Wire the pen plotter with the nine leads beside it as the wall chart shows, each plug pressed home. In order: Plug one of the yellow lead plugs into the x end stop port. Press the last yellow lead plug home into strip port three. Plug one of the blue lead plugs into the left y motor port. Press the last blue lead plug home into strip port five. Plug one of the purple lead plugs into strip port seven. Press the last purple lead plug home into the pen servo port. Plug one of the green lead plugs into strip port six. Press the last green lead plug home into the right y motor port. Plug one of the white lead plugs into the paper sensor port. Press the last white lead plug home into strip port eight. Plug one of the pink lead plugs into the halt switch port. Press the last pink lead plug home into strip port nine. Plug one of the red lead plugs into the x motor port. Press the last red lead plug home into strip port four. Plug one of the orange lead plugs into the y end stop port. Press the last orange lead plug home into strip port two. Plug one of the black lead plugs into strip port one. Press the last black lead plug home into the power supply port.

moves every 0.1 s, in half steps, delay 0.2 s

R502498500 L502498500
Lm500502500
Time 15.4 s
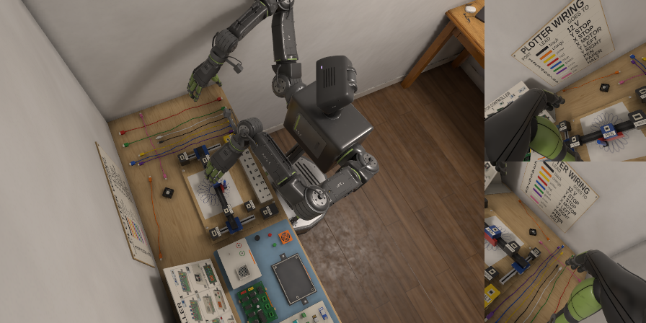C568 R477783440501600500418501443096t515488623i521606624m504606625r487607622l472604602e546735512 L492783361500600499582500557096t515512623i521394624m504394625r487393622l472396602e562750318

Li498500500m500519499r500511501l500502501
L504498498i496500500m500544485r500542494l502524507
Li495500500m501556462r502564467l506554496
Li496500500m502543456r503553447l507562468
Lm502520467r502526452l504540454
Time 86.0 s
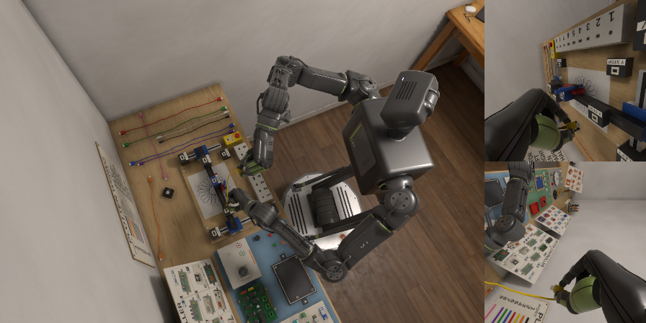C568 R510733336430564468542500409002t516533625i516556627m507545565r490542558l478541553e549740433 L498821335428568487500482402000t514464625i516443626m507457567r490459559l479459553e589802277

R504512502 L504502502521470504500m500499498r500499498l500499498
R504516500 L504504502523468503500
R504518500 L502510503518468503500
R504518502 L502516503511470503500m500499499r499498499
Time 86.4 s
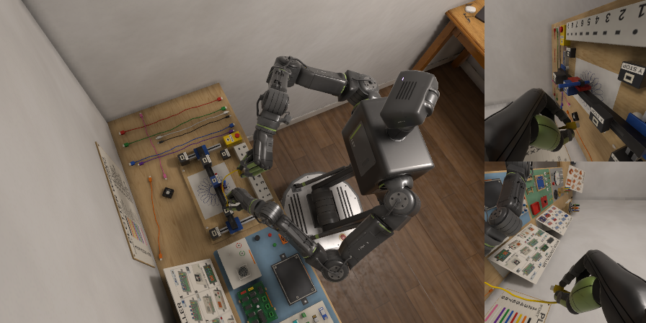C568 R511735337430564468541500409002t516533625i516556627m507545565r490542558l478541553e549742434 L498822335430569481522495402000t514464625i516443626m507456564r490459557l478458551e592807278

R504522502 L502522503509478504500
R504524502 L504524502509486504500
R504516502 L503516501
L503504501501498502500
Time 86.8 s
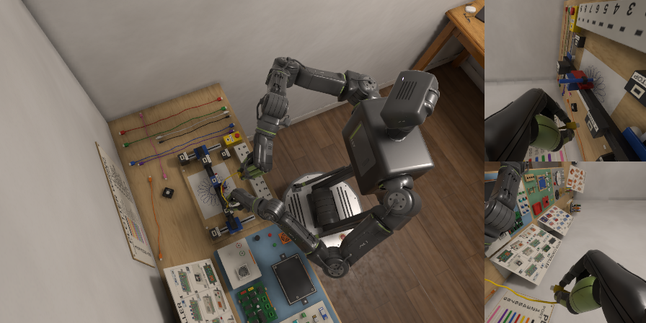C568 R511740336430564468541500409002t516533625i516556627m507545565r490542558l478541553e548745435 L499827336433569475540505408000t514464625i516443626m507455563r490457556l478458551e596814281

R503498501
hold
hold
R500502500 L500500500500498500500
R499506498 L497504499
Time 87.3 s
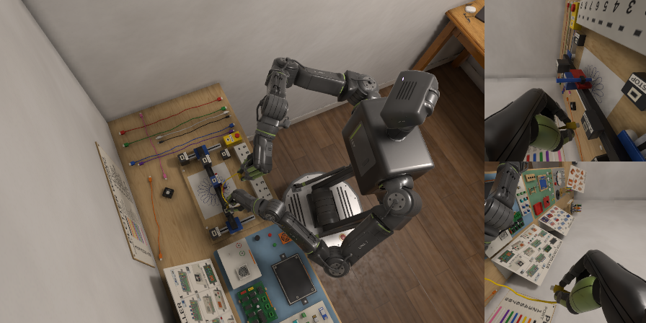C568 R511742336430564468541500409002t516533625i516556627m507545565r490542558l478541553e548746436 L499828336432569474541507409000t514464625i516443626m507455563r489457556l478458551e597816282

R498508497 L496508498500496500500
R496508498 L496510498500496500500
R496508498 L496508498500496500500
R499506498 L499506498
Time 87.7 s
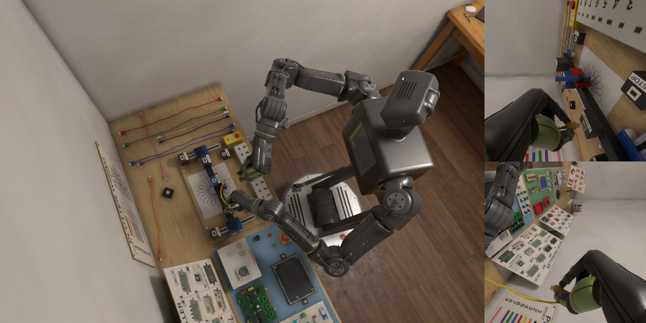C568 R510743336430564468541500409002t516533625i516556627m507545565r490542558l478541553e547747435 L498829335433569473543507410000t514464625i516443626m507455563r489457556l478458551e597817282

L500502500
hold
hold
hold
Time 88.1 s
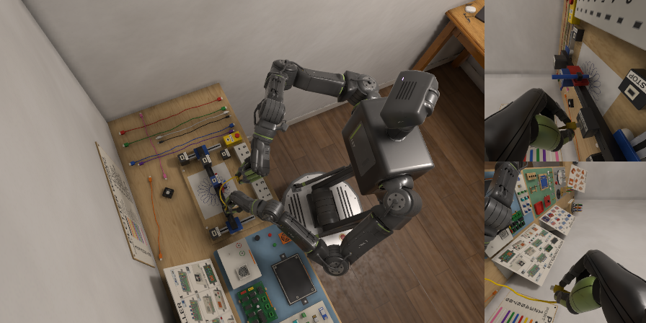C568 R509745335430564468541500409002t516533625i516556627m507545565r490542558l478541553e547748435 L497831334434569472545507411000t514464625i516443626m507455563r489457556l478458551e597817283

L503498501500500504500
L504500502500500507500
L505504501501498506500
L503504501505498504500
L502504499509496504500
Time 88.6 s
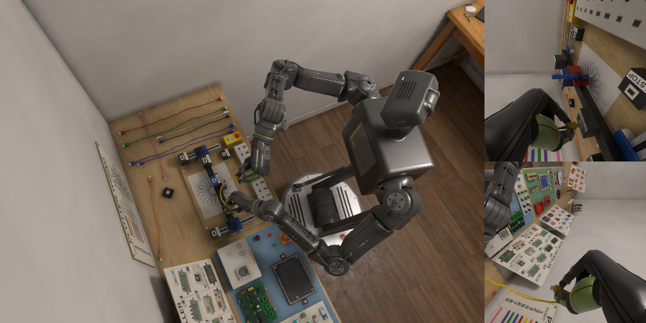C568 R509745335430564468541500409002t516533625i516556627m507545565r490542558l478541553e547748435 L497831334432568472544508411000t514464625i516443626m507455563r489457556l478458551e598818283

L503506498510496506500
hold
L503504498503498501500
hold
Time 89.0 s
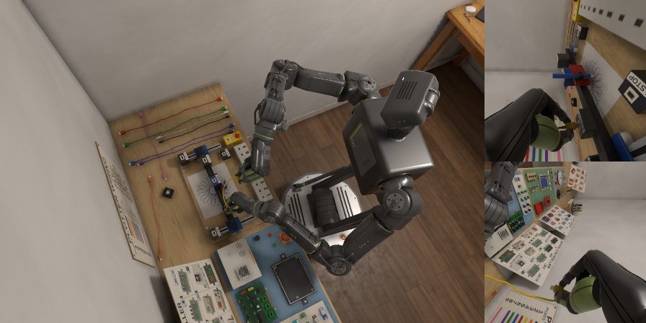C568 R509745335430564468541500409002t516533625i516556627m507545565r490542558l478541553e547748435 L497832334430567474546515412000t513464624i516443626m507455563r489457556l478458551e601821283

hold
L503506501503496501500t504483494i503518493
L503512501508492502500t504482494i503519493
L504514500514492504500
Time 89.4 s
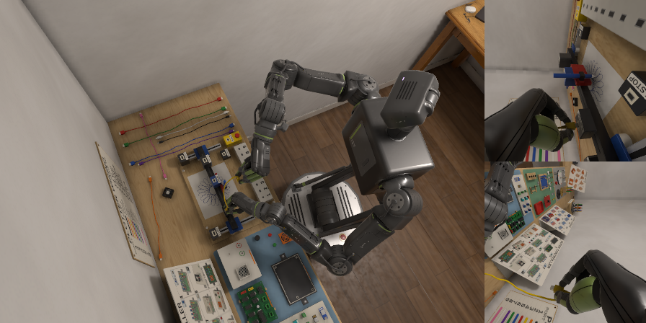C568 R509745335430564468541500409002t516533625i516556627m507545565r490542558l478541553e547748435 L497832334430567475547516413000t512463624i516442626m507455563r489457556l478458551e602821284

R501498502 L505516497515492505500
L504520495514492504500
L501520497510494501500
L502520499504498500500
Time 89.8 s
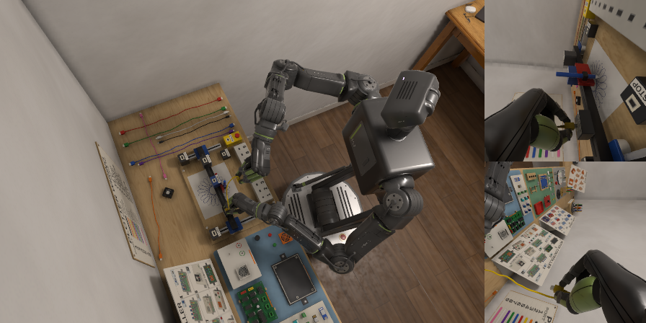C568 R510745335430564468541500409002t516533625i516556627m507545565r490542558l478541553e547748435 L498833334428566477550526418000t510462624i516441626m507455563r489457556l478458551e605825286

hold
L502518496502498499500
L502518496503498498500i504521492
hold
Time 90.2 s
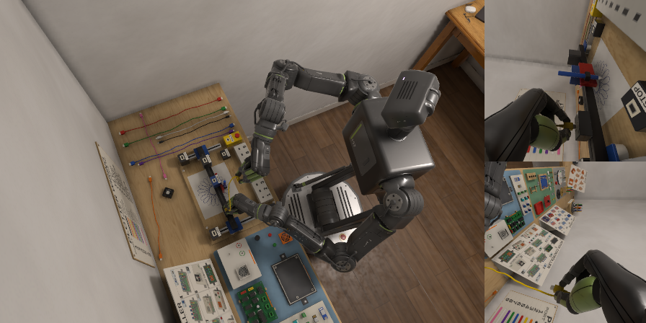C568 R509745335430564468541500409002t516533625i516556627m507545565r490542558l478541553e547748435 L497834334427565479551531420000t508461623i515441627m507455563r489457556l478458551e607827287

L503518498498500497500
hold
L503516498
hold
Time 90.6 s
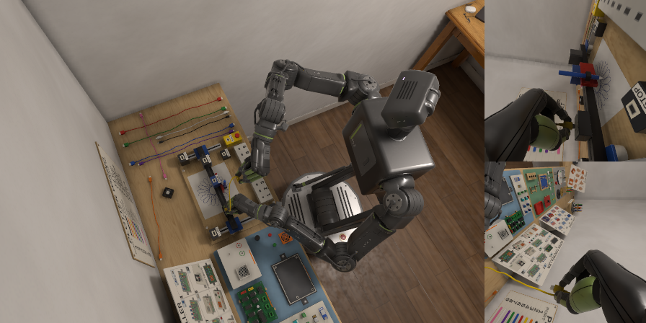C568 R509745335430564468541500409002t516533625i516556627m507545565r490542558l478541553e547748435 L497834334426564479551533421000t508459623i518441627m507455563r489457556l478458551e608827287

hold
L505516497506496499500
L507516496513492502500
L507518496510492501500
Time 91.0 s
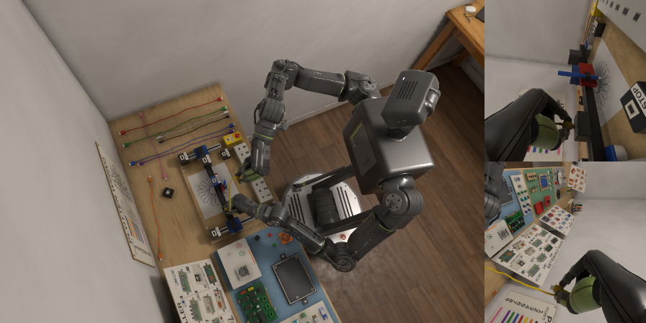C568 R509745335430564468541500409002t516533625i516556627m507545565r490542558l478541553e547748435 L497834334426564479551533421000t507458622i518441627m507455563r489457556l478458551e608827287

L502518496506494499500
L503518498
L505518497501498497500
L502518496501498497500
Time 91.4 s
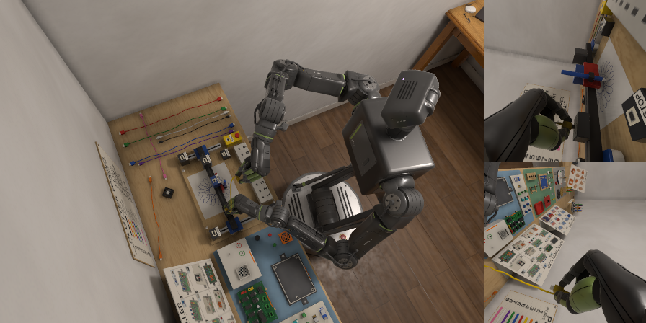C568 R509745335430564468541500409002t516533625i516556627m507545565r490542558l478541553e547748435 L498835334425564481553541426000t507458622i518440627m507455563r489457556l478458551e611831290

L501518495502498499500
hold
L503518498500500496500
hold
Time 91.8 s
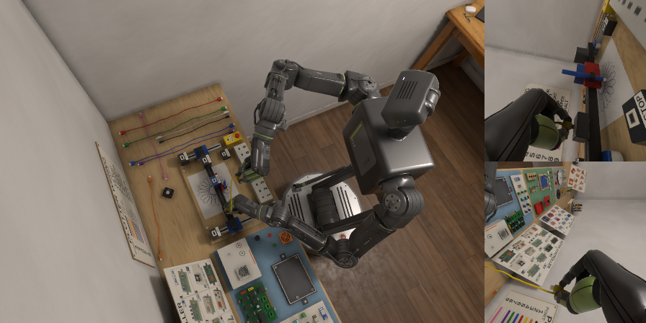C568 R509745335430564468541500409002t516533625i516556627m507545565r490542558l478541553e547748435 L498835334425563481554542427000t507457622i518440627m507455563r489457556l478458551e612831291

hold
L505516497503494498500t510487496i501523491
L507516496506490499500i501524490
L507514496503492498500t510486495
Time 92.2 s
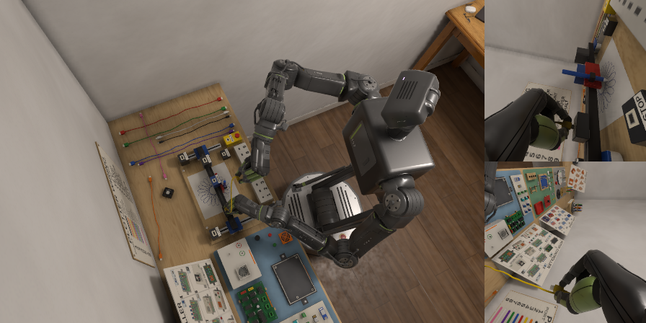C568 R509745335430564468541500409002t516533625i516556627m507545565r490542558l478541553e547748435 L498835334425563482553543427000t506457622i518440627m507455563r489457556l478458551e612831291

hold
hold
L502512496
hold
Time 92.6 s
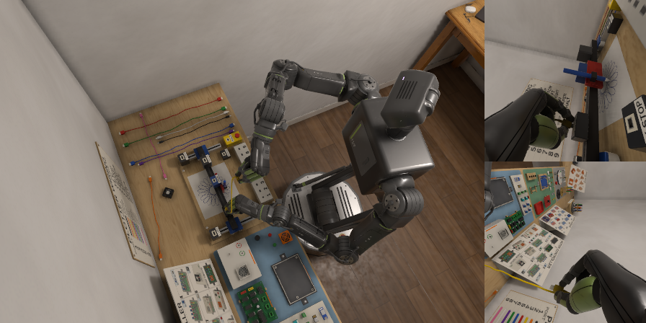C568 R509745335430564468541500409002t517533625i516556627m507545565r490542558l478541553e547748435 L498835334425563480556546431000t507454621i525442627m507455563r489457556l478458551e614834294

hold
L505512497
hold
hold
hold
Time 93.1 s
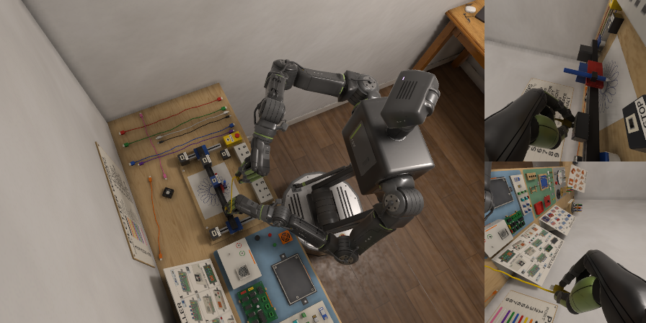C568 R509745335430564468541500409002t517533625i516556627m507545565r490542558l478541553e547748435 L498835334425563480556546431000t507454621i525442627m507455563r489457556l478458551e614834294

L503508501t509490497i494522491
L502502503t509496499i494517493m500501502r500501502l500501501
L501500506t507506502i491506497m499500506r500502505l501503503
L502498508497502495500t506514503i489496499m500502508r501504507l501503508
L500492504490506494500t509514503i494496499m500501509r500502508
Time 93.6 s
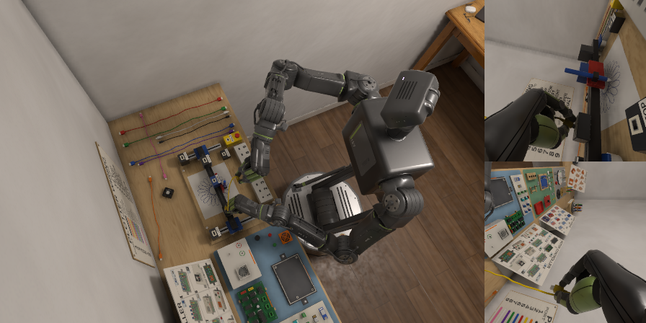C568 R509745335430564468541500409002t517533625i516556627m507545565r490542558l478541553e547748435 L498834334425563480557546431000t509454621i528443627m507455563r489457556l478458551e613834295

L499490503482512492500t509509502i497495499r500501506
L498490501478514490500t506506501i497497499m500500502r500499504
L500492500477514488500i499499500m500500501l500500501
L501492502477514488500
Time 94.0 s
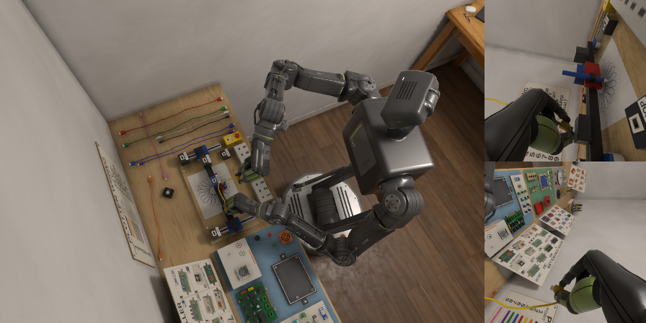C568 R509745335430564468541500409002t517533625i516556627m507545565r490542558l478541553e547748435 L498834335427565479555538426006t514468624i516438626m507457573r490460565l479461558e610831292

L501492502478514490500t499500500
L501490502478514490500t497498500
L501492502478514490500t497497500
L501494502487510494500
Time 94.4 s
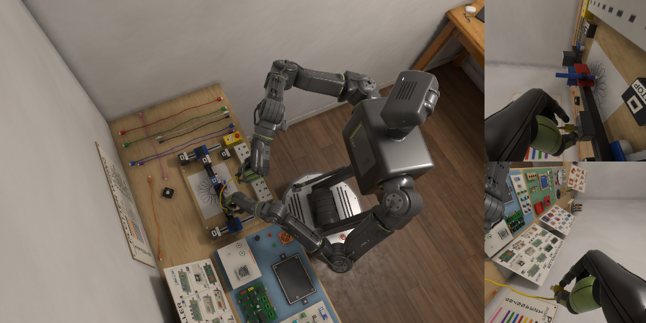C568 R509745335430564468541500409002t517533625i516556627m507545565r490542558l478541553e547748435 L497833335430567475549520415010t518472625i515437626m507457574r490459567l478461559e603823286

L501496502
hold
hold
hold
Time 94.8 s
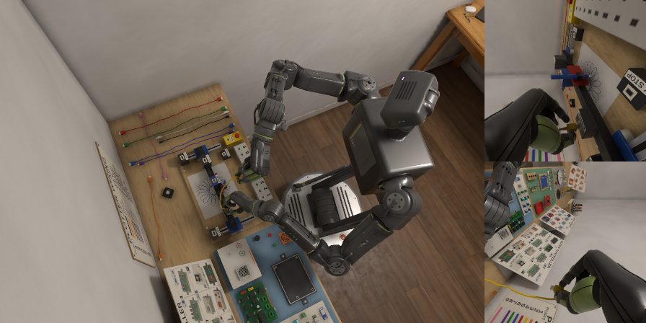C568 R509745335430564468541500409002t517533625i516556627m507545565r490542558l478541553e547748435 L497832334431567473544509411007t515469625i515437626m507457574r490459567l478461559e599819283

hold
L501498502500498496500
L501496502499498491500
L498496501497500488500
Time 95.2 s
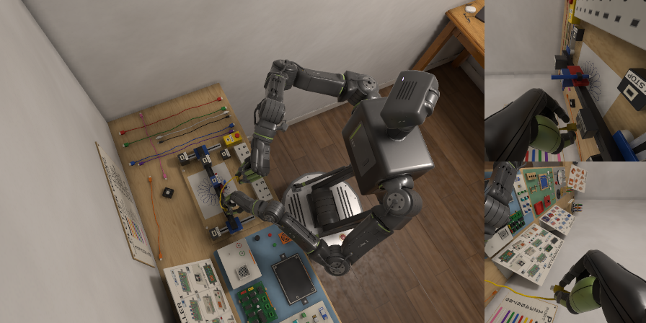C568 R509745335430564468541500409002t517533625i516556627m507545565r490542558l478541553e547748435 L497832335431567473544509411007t515469625i515437626m507457574r490459567l478461559e599819283

L497496499498500485500
L498496501499500482500
L498494501499500479500
L498494501499500479500
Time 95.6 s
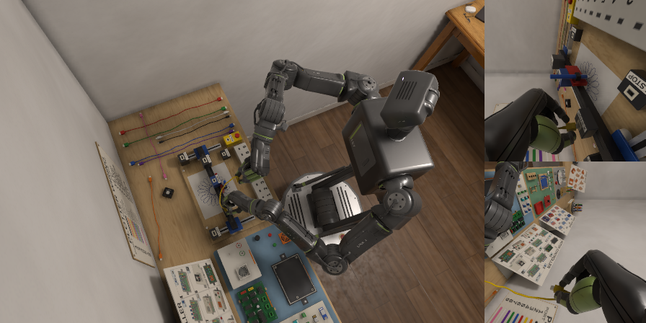C568 R509745335430564468541500409002t517533625i516556627m507545565r490542558l478541553e547748435 L497832334438573471545504411007t515469625i515437626m507457574r490459567l478461559e595816284

L498496501499498479500
L498498501498498480500
Rt499510497 L498496501498500485500
L500496500499500487500
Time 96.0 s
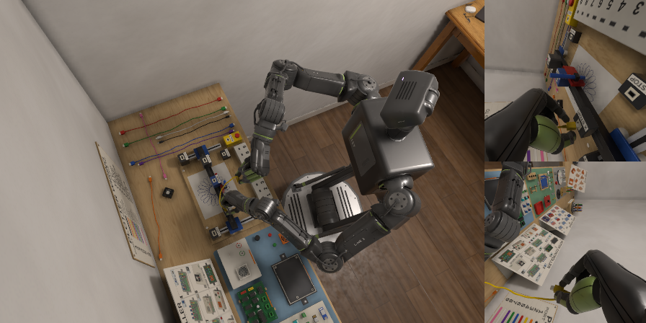C568 R509745335430564468541500409002t517533625i516556627m507545565r490542558l478541553e547748435 L496832334449581471546497411007t515469625i515437626m507457574r490459567l478461559e590812286

L500496500499500491500
L500496500500500496500
hold
hold
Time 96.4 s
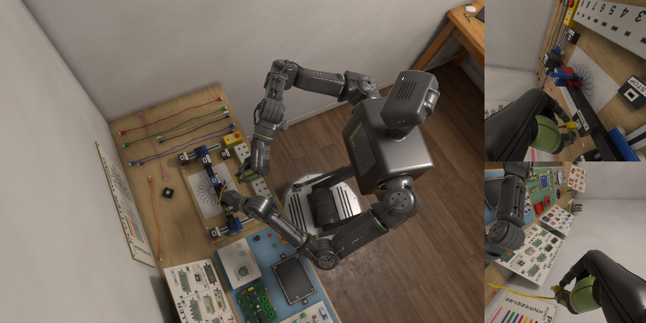C568 R509745335430564468541500409001t515534625i516556627m507545565r490542558l478541553e547748435 L496832334458586470545491411007t515469625i515437626m507457574r490459567l478461559e586808288

Rt501509497
hold
L501498502496502498500
L499498503493504492500
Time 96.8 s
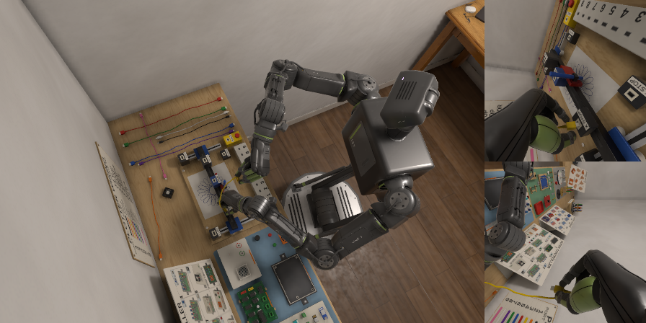C568 R509745335430564468541500409001t515534625i516556627m507545565r490542558l478541553e547748435 L496832334459586470545491411007t515469625i515437626m507457574r490459567l478461559e585808288

L499498503493504492500
L499498503491504493500
hold
hold
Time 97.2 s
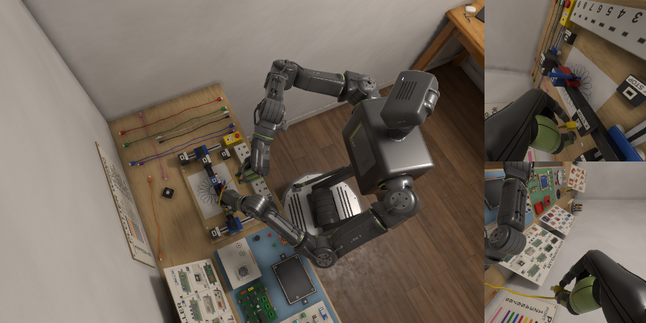C568 R509745335430564468541500409002t515534624i516556627m507545565r490542558l478541553e547748435 L496832334461586468543486411007t515469625i515437626m507457574r490459567l478461559e583806289

hold
Rt502509498 Lt500494500i501506500
hold
Lt500494500i501506500
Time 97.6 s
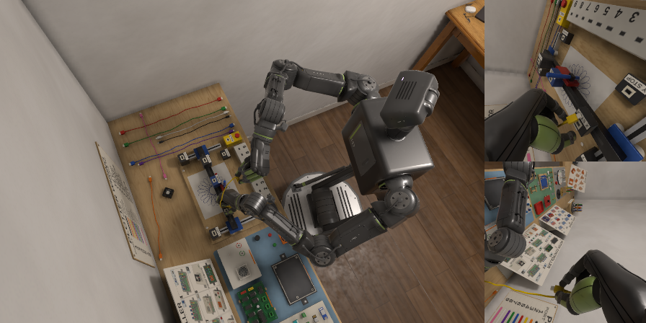C568 R509745335430564468541500409002t515534624i516556627m507545565r490542558l478541553e547748435 L496832334462586466542483411007t515469625i515437626m507457574r490459567l478461559e582805290

Lt500498499i500503499
Lt500493497i501507497m500500499r500500499
Lt501487495i502512495m500500497r500500497l501499498
Lt501485495i502514495l501499497
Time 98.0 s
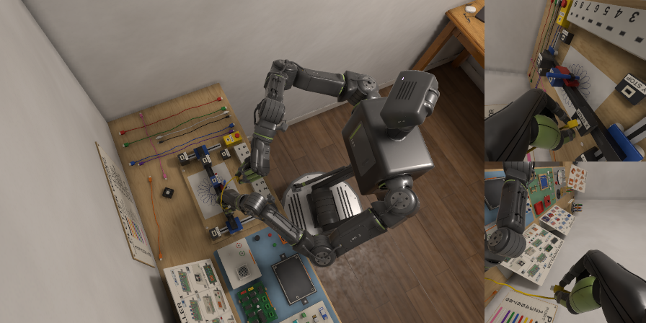C568 R509745335430564468541500409002t516534625i516556627m507545565r490542558l478541553e547748435 L495832334462586466542483411001t515465625i516441626m507457574r490459567l478461559e582805290

Lt501492497i501507497m500500497r500500497
Lt500503502i499497502m499500503r500500502l500500502
Lt500502502i499498502
Lt501500502
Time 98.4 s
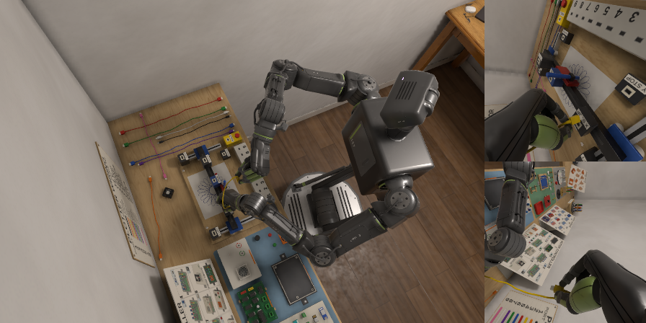C568 R509745335430564468541500409002t516534625i516556627m507545565r490542558l478541553e547748435 L496832334462586466542483411000t514457622i517449623m507457571r490459564l479460557e582805290

Lt501497501i500503501
Lt501495500i501504500
Lt501494500i501505499
Li501506498
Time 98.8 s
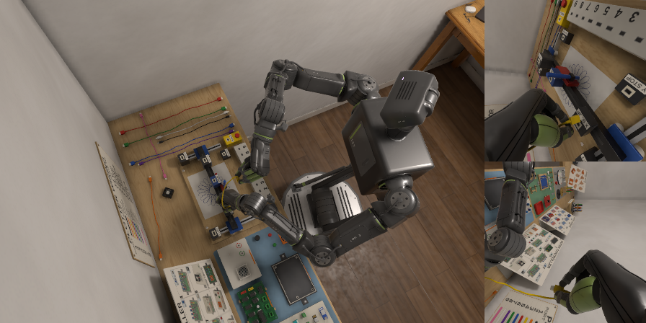C568 R509745335430564468541500409002t516534625i516556627m507545565r490542558l478541553e547748435 L496832334462586466542483411000t514459625i516446626m506457575r490459566l479461560e582805290

Lt501495498m500500499
Lt502487496i502512496m501500497r500500498l500500498
Lt502482493i503517493r500500497
Lt502482494i503518493m500500497l501500497
